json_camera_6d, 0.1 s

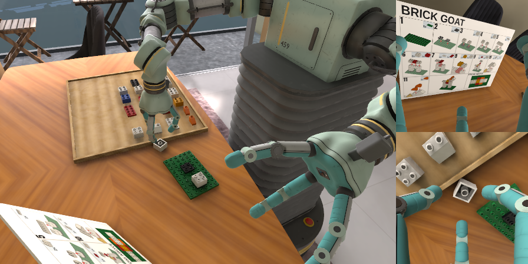R -123 -4 820, -4 76 65, 74 46 -49, 60, tips 0 -38 147, 33 19 147, -33 19 147. L 88 102 343, -84 53 -8, -50 -83 -23, 142, tips 0 82 147, 71 -41 147, -71 -41 147. Base. Camera 1345, 4 -76 -65
{"right": {"position": [-0.123, -0.004, 0.820], "rotation": [0.670, -0.464, 0.579, 0.741, 0.459, -0.490], "gripper": 0.060, "thumb": [0.000, -0.038, 0.147], "index": [0.033, 0.019, 0.147], "middle": [-0.033, 0.019, 0.147]}, "left": {"position": [0.088, 0.102, 0.343], "rotation": [0.194, 0.154, -0.969, -0.504, -0.832, -0.233], "gripper": 0.142, "thumb": [0.000, 0.082, 0.147], "index": [0.071, -0.041, 0.147], "middle": [-0.071, -0.041, 0.147]}, "base": [0.000, 0.000, 0.000]}

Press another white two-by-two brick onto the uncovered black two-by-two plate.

{"right": {"position": [-0.120, 0.000, 0.818], "rotation": [0.662, -0.466, 0.587, 0.748, 0.456, -0.482], "gripper": 0.060, "thumb": [0.000, -0.038, 0.147], "index": [0.033, 0.019, 0.147], "middle": [-0.032, 0.019, 0.147]}, "left": {"position": [0.088, 0.102, 0.343], "rotation": [0.194, 0.153, -0.969, -0.504, -0.832, -0.233], "gripper": 0.142, "thumb": [0.000, 0.082, 0.147], "index": [0.071, -0.041, 0.147], "middle": [-0.071, -0.041, 0.147]}, "base": [0.000, 0.000, 0.000]}
